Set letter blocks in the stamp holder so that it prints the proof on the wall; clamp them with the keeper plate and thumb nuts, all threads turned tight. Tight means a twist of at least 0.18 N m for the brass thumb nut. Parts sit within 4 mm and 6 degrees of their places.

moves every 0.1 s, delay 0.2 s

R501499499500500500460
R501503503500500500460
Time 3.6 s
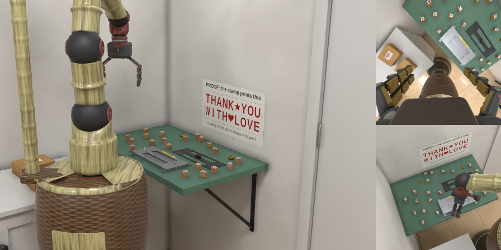C516 R432597732500600500600500492132e421491635

R501509509500500500460
R502521519500499500500
R503534531500498500500
R503542538501498500460
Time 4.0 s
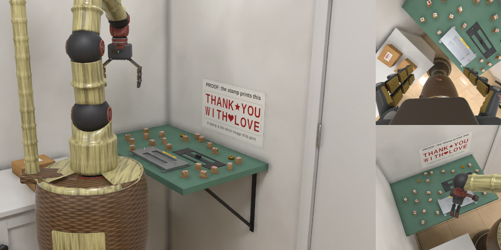C516 R432599734500600500600500492132e422491638

R502543541501498500460
R502543539501498501460
R503542539501497501460
R503542539502497500460
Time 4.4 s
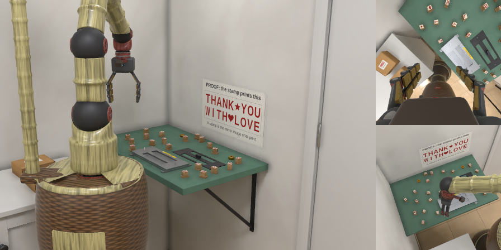C516 R433617751500600499600500495097e423496658

R503543540502498500460
R502543540502498500461
R502543540
R502543540501498500500
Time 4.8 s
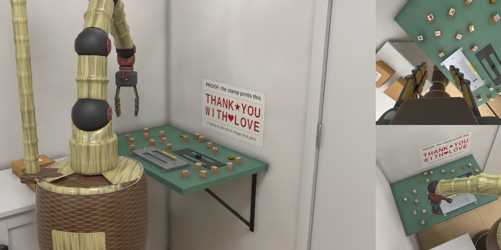C516 R434633765500600499600500498065e425506680

R503543540501498500500
R502539536502497500500
R502532529
R501522519
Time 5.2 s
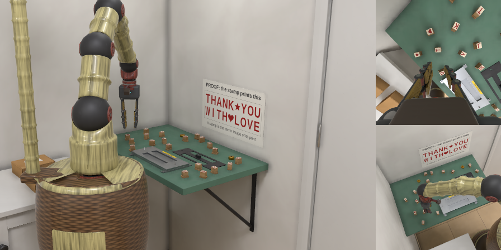C516 R435653785500600498600500501035e427520699

R501513511
R501507505
R501503502
hold
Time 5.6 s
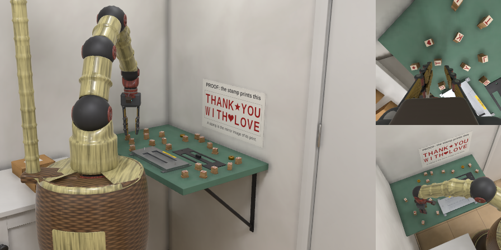C516 R435662792500600499600500502035e427529709

hold
R501499499
hold
hold
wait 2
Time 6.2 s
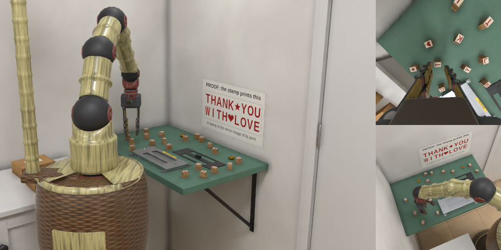C516 R435663793500600500600500502035e427530709

hold
R501497498
hold
R501497498
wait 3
R500505500500498500500
R499512501500497500500
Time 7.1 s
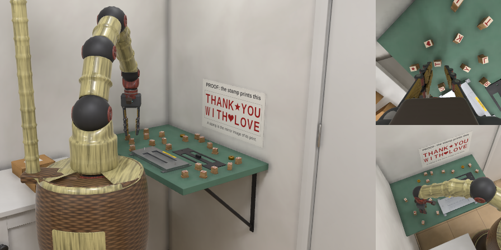C516 R435663792500600500600500502035e428530709

R499517501500497500500
R500515501
R501510499
R501505498
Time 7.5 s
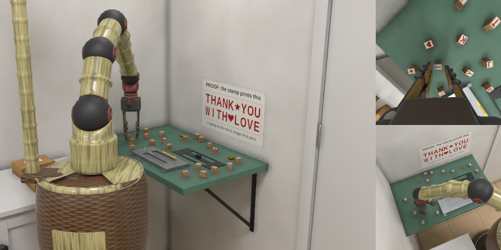C516 R435668793500600500600500506035e427533711

R501501499
hold
hold
hold
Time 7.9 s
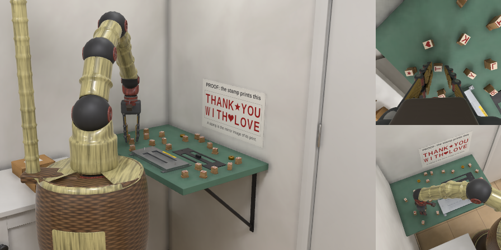C516 R435671793500600500600500506035e428535713

R500498499500500500476
hold
hold
hold
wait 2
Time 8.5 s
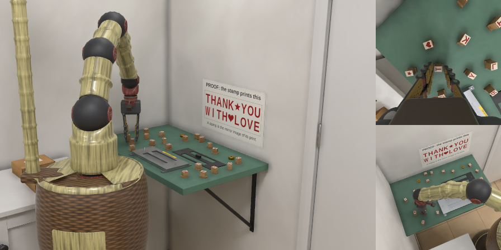C516 R435671793500600500600500506027e427535713

hold
hold
hold
hold
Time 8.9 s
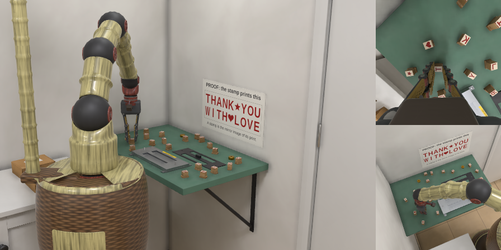C516 R435671793500600500600500506021e427535713

R501485499
R502471497500501500500
R507465491500509500500
R515473480500519500500
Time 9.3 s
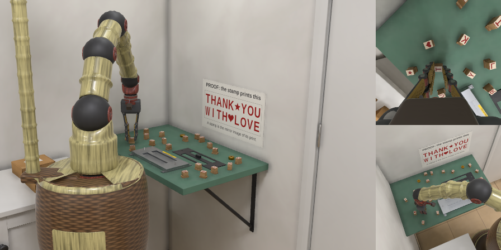C516 R435668794500600500600500506021e427534712

R527483467500536500500
R537490455499550501500
R542496448499557501500
R542497448499558500500
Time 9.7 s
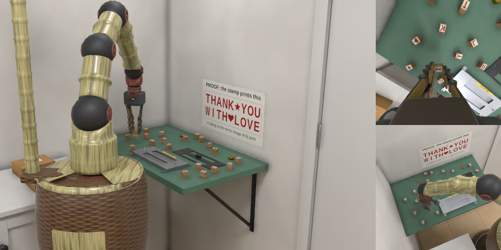C516 R442659784500600501595500469021e430525704

R541499448499559499500
R541499448499559499500
R541499447499559499500
R541498447499558500500
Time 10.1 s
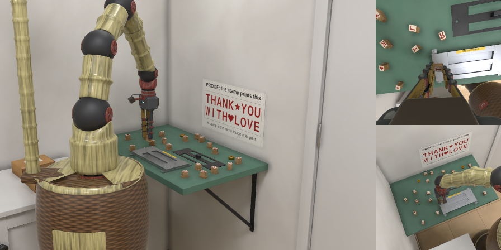C516 R459658762499600501541501409021e437517691

R541498448499558500500
R540498449499557499500
R535499456498550499500
R527500466499539499500
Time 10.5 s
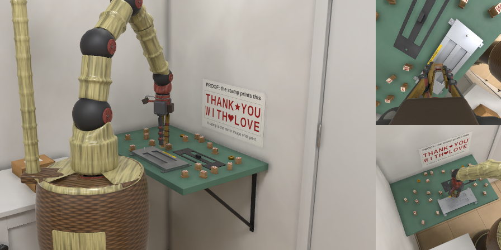C516 R474658744499600501470501405021e445511679

R517502478499525499500
R509504486499514499500
R504504494499506499500
R501504498
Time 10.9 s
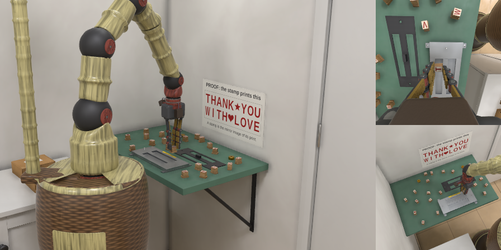C516 R485659729499600501423500436021e449509672

hold
R499500500
hold
hold
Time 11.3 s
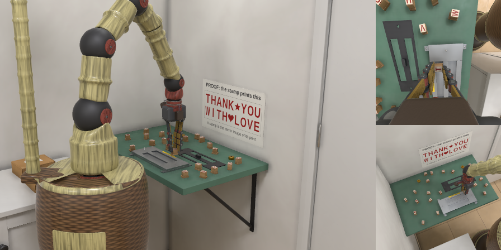C516 R486661728500600500419500441021e450510673

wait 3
R498498499
hold
R498499499
hold
hold
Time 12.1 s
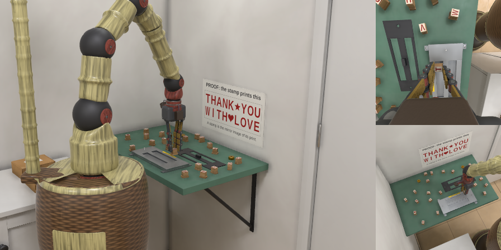C516 R486661728500600500420500441021e450510673

R497505499
R496512499500501500500
R496515499
R498512500
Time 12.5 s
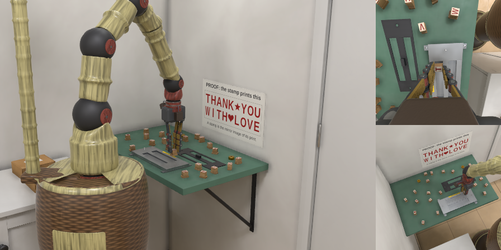C516 R485663728500600500420500441021e450511674

R499509499
R499507498
R499504498
R499502498
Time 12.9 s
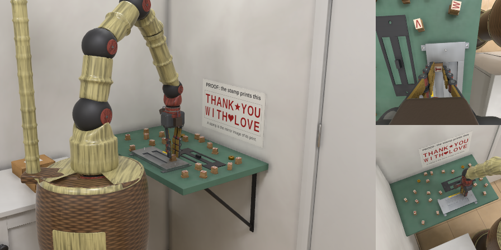C516 R485668728500600500419500441021e452514677

R499500499
hold
hold
R499499499500500500513
hold
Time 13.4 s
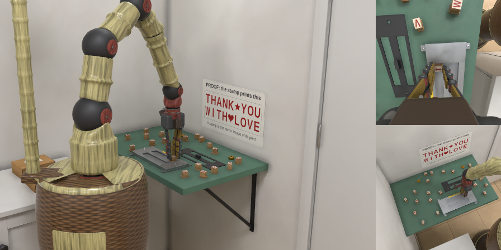C516 R485669728500600500419500441021e453515678

hold
hold
hold
hold
hold
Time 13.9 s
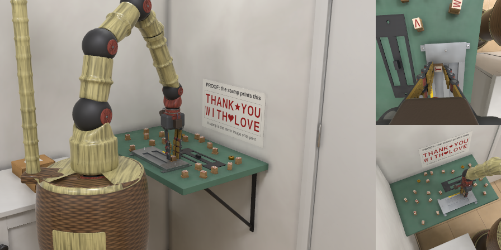C516 R485670728500600500419500441028e453515678

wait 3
R499489499
R500480500
R508477505500505500500
R518483512500511500500
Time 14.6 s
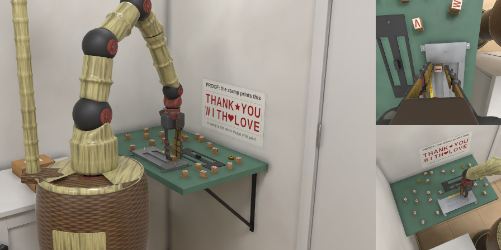C516 R485669728500600500419500441034e452514677

R534490524500521500500
R547495534500529500500
R555498538500533500500
R556499538500533500500
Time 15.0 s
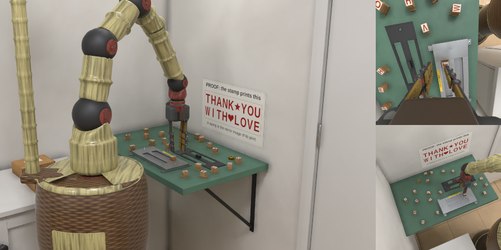C516 R490662731500600500413500450034e454513677

R555499537500533499500
R552498535501532499500
R545499531501528498500
R535501524501522498500
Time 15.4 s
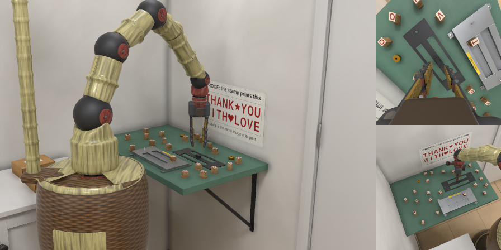C516 R513662747499600499400499494034e467524687

R522504516501515499500
R512506509501508499500
R504507503501503499500
R500507500
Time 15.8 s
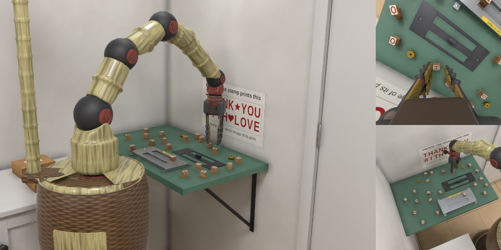C516 R531663759499600499405499532034e476534693

R499504499
R499502499500500499500
hold
hold
